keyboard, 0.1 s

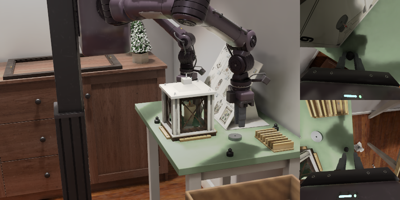R 287 549 1402, 0 100 0, 24 0 -97, 22. L 158 666 2050, 0 100 -1, -68 -1 -74, 24. Base. Camera 682, -1 31 95, 100 4 0

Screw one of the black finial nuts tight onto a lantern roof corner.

L> r9 s1 x23
